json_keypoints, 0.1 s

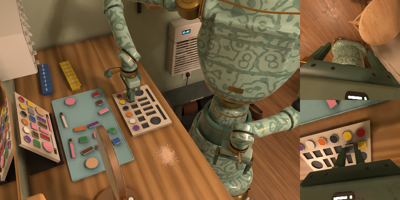R 262 -410 838, 0 0 -100, -70 -71 0, 25. L 346 59 686, 0 0 -100, 0 -100 0, 110. Base. Camera 1029 -32 1651, -67 -25 -70, -36 93 1
{"right": {"points": [262.2, -409.8, 958.3, 278.1, -393.9, 838.2, 246.1, -426.2, 838.4]}, "left": {"points": [346.1, 59.2, 806.4, 345.9, -5.7, 686.3, 345.8, 124.3, 686.5]}, "base": [0.0, 0.0, 0.000]}

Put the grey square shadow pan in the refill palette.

{"right": {"points": [261.6, -409.7, 958.3, 276.7, -394.5, 838.2, 246.2, -425.2, 838.3]}, "left": {"points": [345.9, 59.2, 806.5, 345.8, -5.7, 686.4, 345.8, 124.3, 686.5]}}
